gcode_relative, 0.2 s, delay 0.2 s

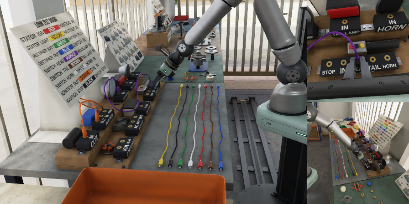R 387 -469 59, 41 -54 -73, -80 -60 0, 11. Base. Camera 1241 560 527, -59 -71 -39, -75 65 -5

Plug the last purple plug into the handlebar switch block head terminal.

G91 G1 X0.0 Y0.0 Z0.0 A0.0 B0.0 C0.0 S20.5
